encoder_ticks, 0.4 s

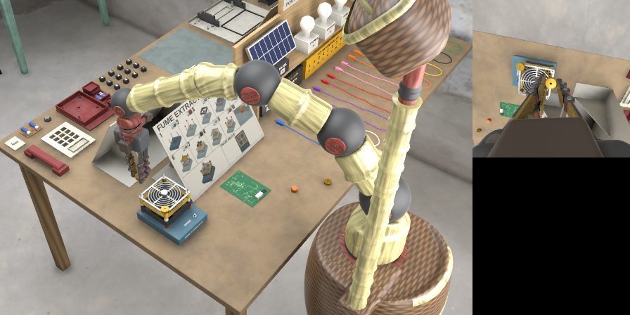R joints -17 37 20 63 -1 60 -86, 728 215 1018, 0 -1 -100, 97 23 0, 22. Torso joints 274. Base. Camera -290 1011 2323, 44 -56 -70, -78 -62 0
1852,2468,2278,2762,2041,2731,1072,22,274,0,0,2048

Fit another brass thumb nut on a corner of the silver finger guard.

1849,2483,2282,2754,2043,2714,1064,11,274,0,0,2048
